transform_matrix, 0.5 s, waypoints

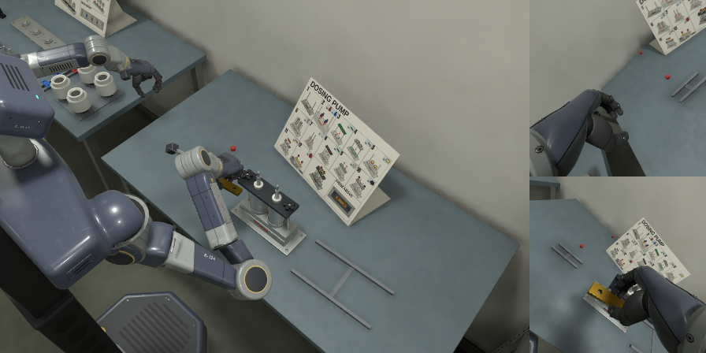R 420 -151 1103, 0 0 -100, 99 13 0, 20, tips 15 29 124, 24 63 125, 6 63 125, -10 43 56, -22 42 51. L 520 302 1108, 0 0 -100, -98 19 0, 32, tips 15 -23 124, 23 -70 125, 6 -71 125, -10 -40 66, -21 -39 59. Base. Camera -73 -745 2123, 45 40 -79, 66 -75 0
right matrix: -0.127 0.992 0.000 0.420 0.992 0.127 0.001 -0.151 0.001 0.000 -1.000 1.103; gripper: 0.020; thumb: 0.015 0.029 0.124; index: 0.024 0.063 0.125; middle: 0.006 0.063 0.125; ring: -0.010 0.043 0.056; little: -0.022 0.042 0.051
left matrix: -0.186 -0.983 0.001 0.520 -0.983 0.186 0.002 0.302 -0.002 -0.001 -1.000 1.108; gripper: 0.032; thumb: 0.015 -0.023 0.124; index: 0.023 -0.070 0.125; middle: 0.006 -0.071 0.125; ring: -0.010 -0.040 0.066; little: -0.021 -0.039 0.059
base: 0.000 0.000 0.000

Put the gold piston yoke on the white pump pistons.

right matrix: -0.029 1.000 -0.002 0.493 1.000 0.029 -0.001 -0.229 -0.001 -0.002 -1.000 1.149; gripper: 0.005; thumb: 0.016 0.040 0.121; index: 0.023 0.057 0.124; middle: 0.005 0.057 0.123; little: -0.021 0.042 0.051
left matrix: -0.181 -0.984 -0.002 0.521 -0.984 0.181 0.002 0.303 -0.002 0.002 -1.000 1.108; gripper: 0.033; index: 0.023 -0.069 0.125; ring: -0.010 -0.041 0.066
